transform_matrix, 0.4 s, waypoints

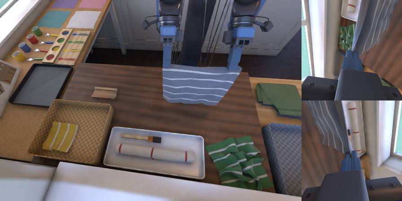R 509 -171 1125, 64 2 -76, 76 1 64, 3. L 505 59 1124, 65 1 -76, -76 -2 -65, 3. Base. Camera 895 -154 1540, -47 -12 -87, -13 99 -6
right matrix: -0.022 0.765 0.644 0.509 1.000 0.012 0.020 -0.171 0.008 0.644 -0.765 1.125; gripper: 0.003
left matrix: 0.016 -0.763 0.647 0.505 -1.000 -0.015 0.006 0.059 0.005 -0.647 -0.763 1.124; gripper: 0.003
base: 0.000 0.000 0.000

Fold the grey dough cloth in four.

right matrix: -0.015 0.744 0.667 0.494 1.000 0.014 0.007 -0.171 -0.004 0.668 -0.745 1.118; gripper: 0.002
left matrix: 0.024 -0.747 0.664 0.490 -1.000 -0.012 0.022 0.058 -0.008 -0.664 -0.747 1.118; gripper: 0.002
